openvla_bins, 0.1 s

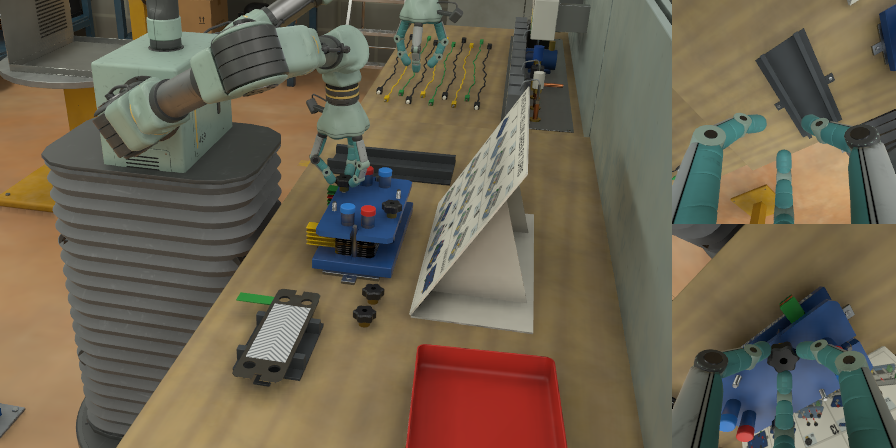R 16 -90 1448, 3 87 49, 99 -11 13, 32, tips 0 -24 146, 20 12 147, -20 12 146. L 180 -354 1687, -1 89 46, -22 44 -87, 44, tips 0 30 147, 26 -15 146, -26 -15 146. Base. Camera 692, 1 -89 -46

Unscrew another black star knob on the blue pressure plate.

128 127 127 129 156 144 65 128 127 127 129 128 127 127 129 128 128 128 128 128 128 128 79 128 128 128 128 128 128 128 128 128 128 128 128
